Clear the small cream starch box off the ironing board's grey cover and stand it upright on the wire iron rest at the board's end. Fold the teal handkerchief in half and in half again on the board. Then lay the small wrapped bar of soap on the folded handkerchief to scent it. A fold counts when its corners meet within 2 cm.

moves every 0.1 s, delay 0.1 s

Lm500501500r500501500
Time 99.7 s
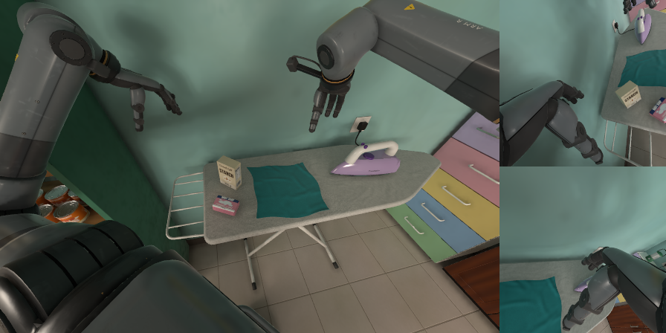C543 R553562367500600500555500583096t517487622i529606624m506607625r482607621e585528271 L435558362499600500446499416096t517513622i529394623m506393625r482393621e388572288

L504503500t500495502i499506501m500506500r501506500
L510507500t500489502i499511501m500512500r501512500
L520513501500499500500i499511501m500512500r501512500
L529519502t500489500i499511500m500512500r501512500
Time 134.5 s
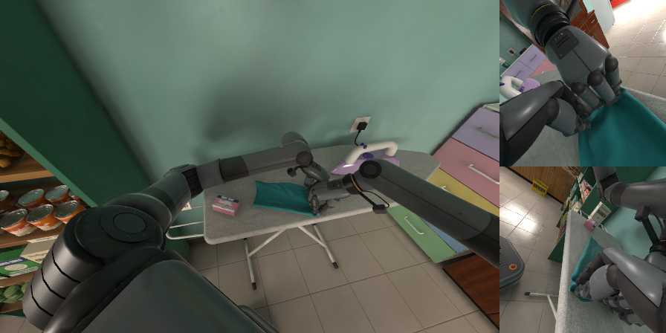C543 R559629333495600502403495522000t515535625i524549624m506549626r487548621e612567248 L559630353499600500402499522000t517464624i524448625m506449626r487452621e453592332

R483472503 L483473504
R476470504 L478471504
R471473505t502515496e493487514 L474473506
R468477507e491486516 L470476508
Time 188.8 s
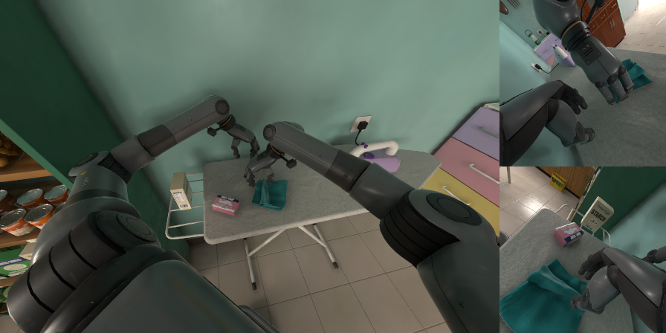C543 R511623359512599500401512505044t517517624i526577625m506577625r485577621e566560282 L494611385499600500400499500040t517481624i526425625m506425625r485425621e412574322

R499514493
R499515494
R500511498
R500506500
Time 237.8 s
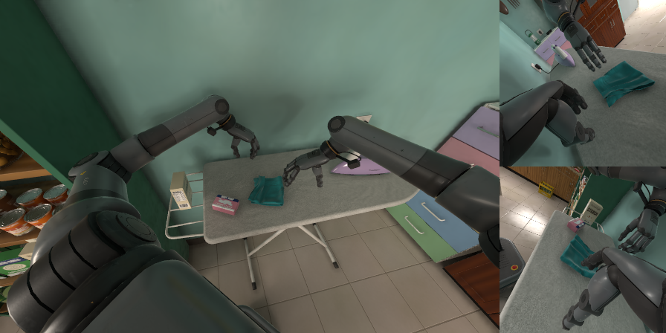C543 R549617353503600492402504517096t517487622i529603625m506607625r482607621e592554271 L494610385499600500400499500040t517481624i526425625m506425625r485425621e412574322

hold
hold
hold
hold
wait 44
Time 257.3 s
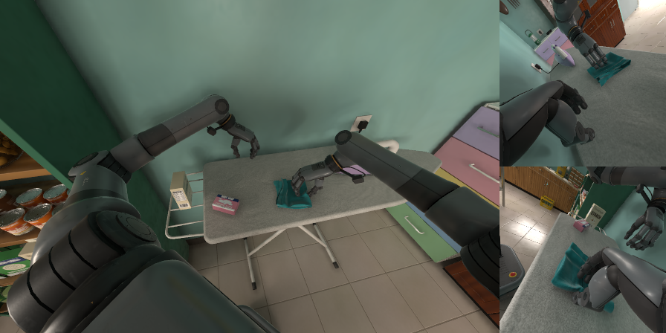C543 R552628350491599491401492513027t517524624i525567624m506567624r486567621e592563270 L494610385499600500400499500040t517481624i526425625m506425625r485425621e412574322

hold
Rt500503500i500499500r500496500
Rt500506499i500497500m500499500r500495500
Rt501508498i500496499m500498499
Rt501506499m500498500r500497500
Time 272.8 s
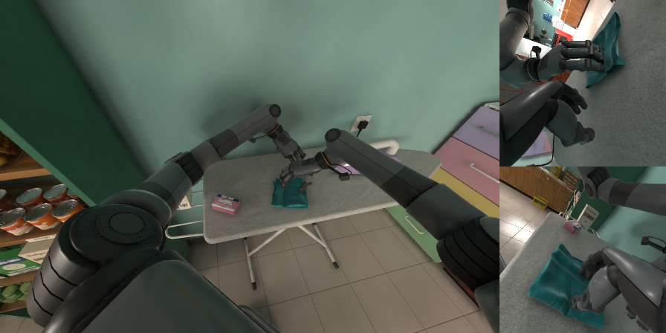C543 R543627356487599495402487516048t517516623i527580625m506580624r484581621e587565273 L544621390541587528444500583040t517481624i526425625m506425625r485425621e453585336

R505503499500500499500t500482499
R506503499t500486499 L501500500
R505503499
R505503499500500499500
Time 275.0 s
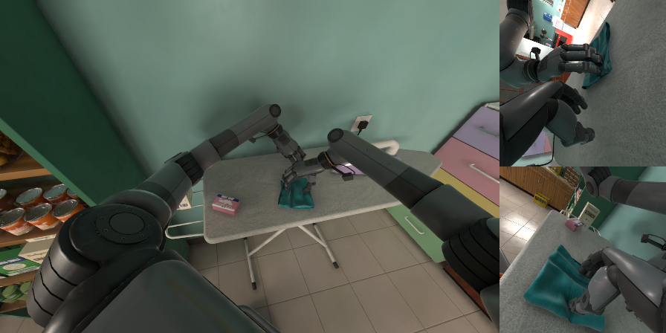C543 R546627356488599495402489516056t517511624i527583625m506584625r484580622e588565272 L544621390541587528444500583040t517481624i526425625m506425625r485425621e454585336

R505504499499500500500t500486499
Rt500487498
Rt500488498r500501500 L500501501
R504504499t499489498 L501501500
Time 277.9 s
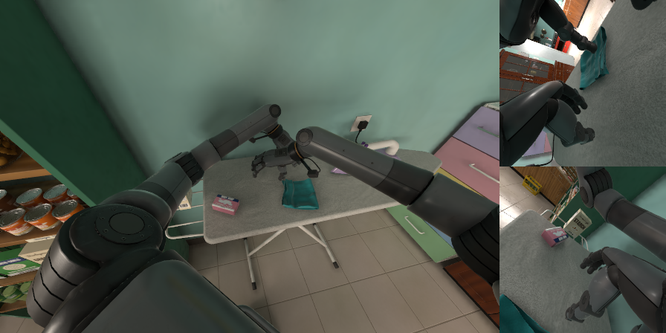C543 R518615361487597519402485514080t517498623i528595625m506595625r483595621e588559273 L544622390540587527444500583040t517481624i526425625m506425625r485425621e453585336

R481500489497502498500t500494500i501507500m500507500r499506500 L500490500
R468499481495503497500t500489499i501508500m500512500r499512500 L500484499
R459499475494505496500e491481506 L499479499
R453500471493505496500i500505499e485477509 L500474500
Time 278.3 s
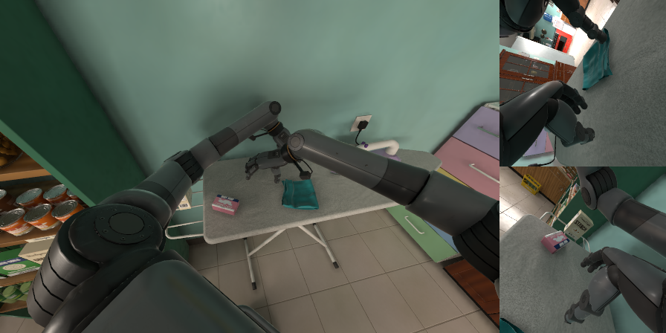C543 R513615358490598516402487516088t516495623i528600625m506599625r483599621e586556274 L544619390540587527444500583040t517481624i526425625m506425625r485425621e453583336

R451500470493505496500e480475509 L500473500
R453500472493505496500e476479510 L500475500
R457500475493505497500e474481509 L500478500
R466500480495504498500e478486507 L500482500
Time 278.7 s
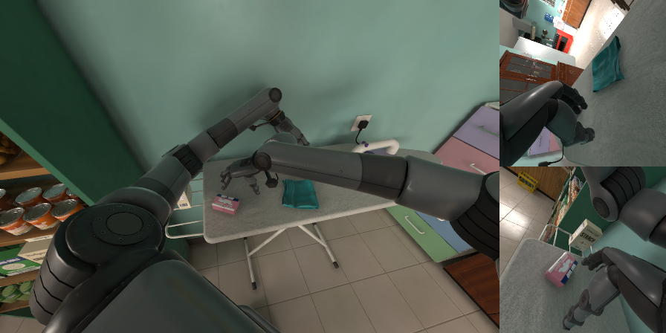C543 R491614344497600506403496525096t517488622i529605624m506607625r482607621e578546278 L544607390540587527444500583040t517481624i526425625m506425625r485425621e453579338

R478500485497502499500 L500490499
R490499493499501499500 L501495500
hold
R500500500
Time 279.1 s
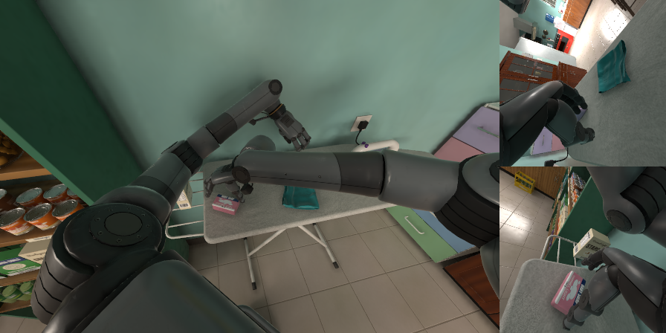C543 R480615337500600500404500530096t517487622i529605624m506607625r482607621e572541280 L544601390541587528444500583040t517481624i526425625m506425625r485425621e454577339

hold
hold
L500499499
hold
hold
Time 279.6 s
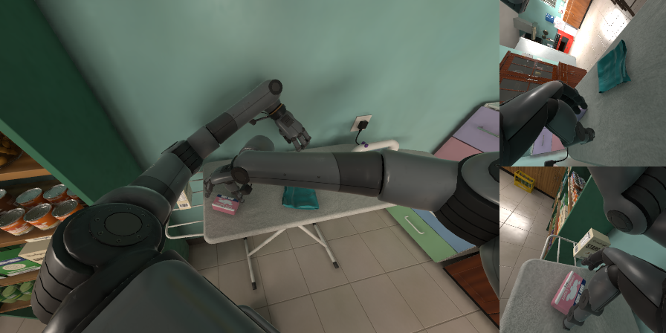C543 R480615337500600500404500530096t517487622i529605624m506607625r482607621e571541280 L544601390541587528444500583040t517481624i526425625m506425625r485425621e453577339

hold
hold
hold
hold
hold
hold
L500500500
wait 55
R500507501
R501514503
R500521502
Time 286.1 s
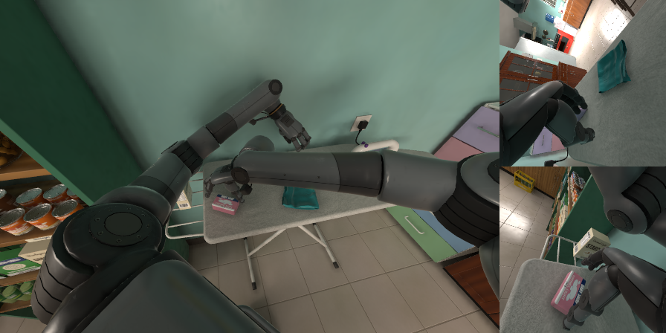C543 R480616338500600500404500530096t517487622i529605624m506607625r482607621e571542281 L544601390541587528444500583040t517481624i526425625m506425625r485425621e453577339

R500525501500501500500
R500522500
R500515500
R500507500
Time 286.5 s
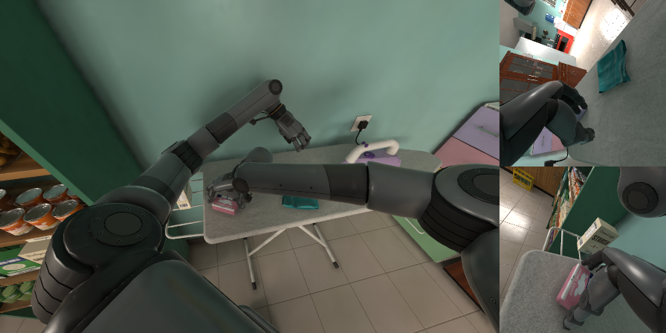C543 R480625338500600500405500530096t517487622i529605624m506607625r482607621e570547281 L544601390540587528444500583040t517481624i526425625m506425625r485425621e453577339

hold
hold
hold
Rt500505501i500499500m500499500r500499500
R500500499t500511502i499493501m500493500r501493500
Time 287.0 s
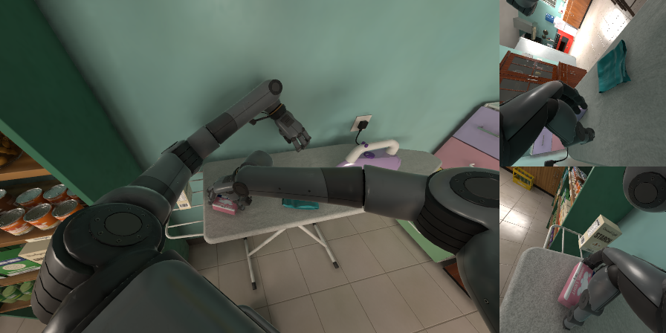C543 R480627338500600500405500530096t517487622i529605624m506607625r482607621e569548281 L544601390541587528444500583040t517481624i526425625m506425625r485425621e453577339

Ri499492501m500488500r501488500
Rt500505501i500503499m500488500r501489500
Rt501505501i500502499m500503500r500498500
Rt501510502i500499500m500506500
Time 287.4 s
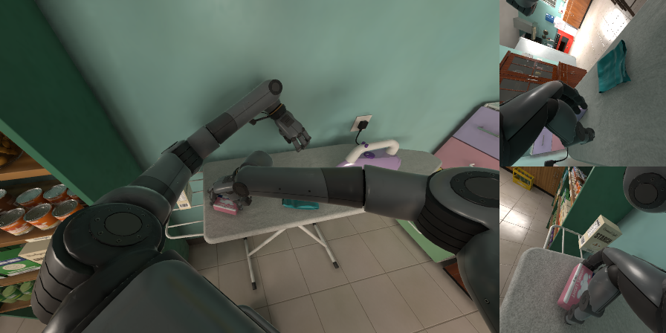C543 R480627338500600500405500530088t516493623i528599626m506596625r483596621e570548281 L544601390541587528444500583040t517481624i526425625m506425625r485425621e453577339

Rt501512502i500495501m500504500r500502500
hold
hold
R500493500e500495500
R501485500e502490499
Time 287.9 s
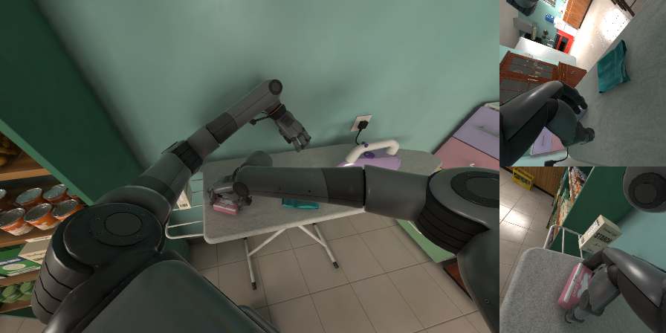C543 R480627338500600500405500530088t516495623i528600626m506600625r483597621e570548281 L544601390541587528444500583040t517481624i526425625m506425625r485425621e453577339

R504474501e505485498
R510469502500499500500e510486496
R526475506500498500500
R542485510500497500500
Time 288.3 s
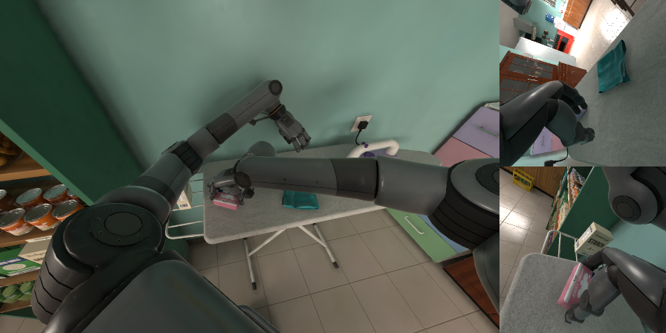C543 R482618339500600500405500530088t516495623i528600626m506600625r483597621e572543280 L544602390541587527444500583040t517481624i526425625m506425625r485425621e454577339

R550493512499496501500
R552497512499495501500
R551499511500495500500e523511489
R550499511500495499500e518506490
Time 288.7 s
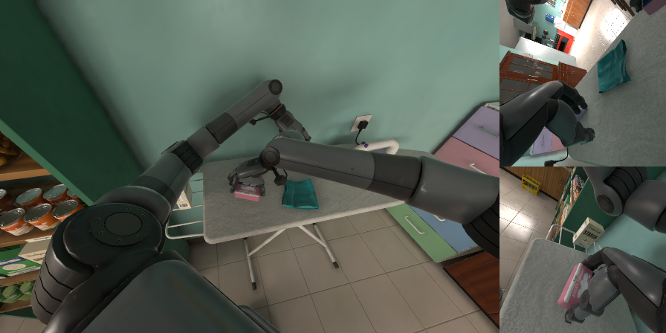C543 R499614343499600500403499525088t516495623i528600626m506600625r483597621e584547276 L544602390541587528444500583040t517481624i526425625m506425625r485425621e453577339

R551499512500495499500e515508492
R551499512500495500500e513509492
R552499512500496500500e511506493
R550499511500496500500
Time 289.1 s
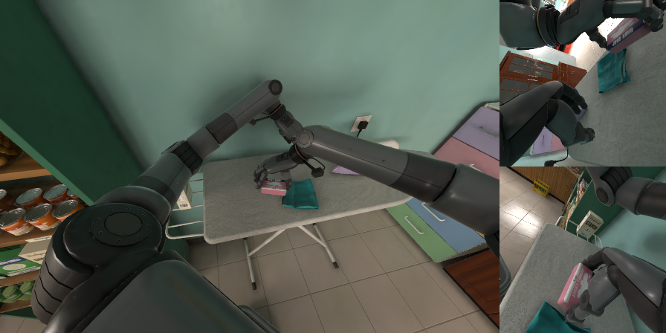C543 R524614348500600500401500517088t516495623i528600626m506600625r483597621e592551271 L544602390541587528444500583040t517481624i526425625m506425625r485425621e453577339

R549503511499497499500
R544507510
R530515507500499500500
R514520504
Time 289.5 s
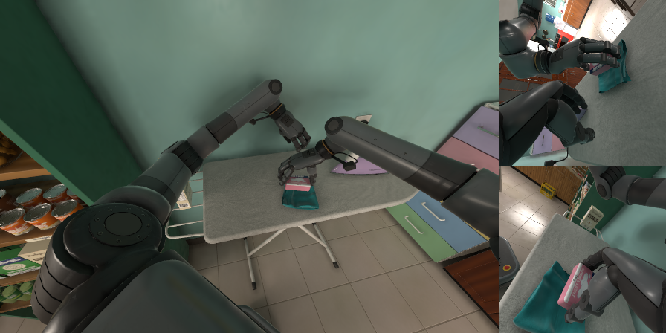C543 R545615353500600500401500513088t516495623i528600626m506600625r483597621e594554270 L544601390541587528444500583040t517481624i526425625m506425625r485425621e453577339

R504520501
R501513500e498503501
R499507499
hold
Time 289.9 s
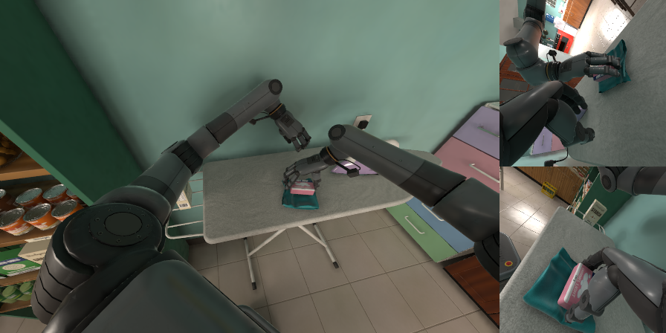C543 R549622354499600500401499512088t516495623i528600626m506600625r483597621e593558270 L544601390540587528444500583040t517481624i526425625m506425625r485425621e453577339

hold
R500499500
hold
R497499500
R494499501
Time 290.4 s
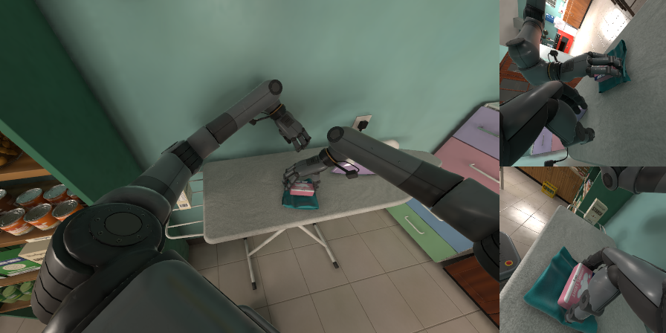C543 R549624354500600500401500512088t516495623i528600626m506600625r483597621e593559270 L544602390540587528444500583040t517481624i526425625m506425625r485425621e453577339

R492500501
R492500501
R493500501
R493500501
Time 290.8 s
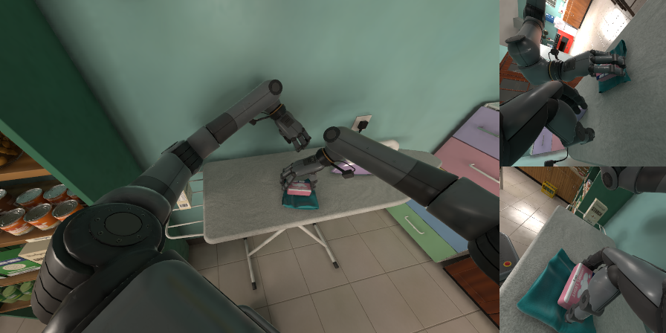C543 R546624354500600500401500512088t516495623i528600626m506600625r483597621e592559271 L544602390540587528444500583040t517481624i526425625m506425625r485425621e453577339

R493501500
R494502500
R496502501
R497502501
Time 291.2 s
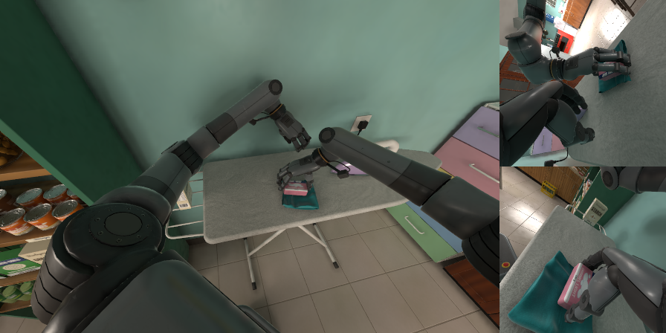C543 R543624354500600500401500512088t516495623i528600626m506600625r483597621e590559272 L544602390540587528444500583040t517481624i526425625m506425625r485425621e453577339

R498502500
R499502500
R500501500
hold
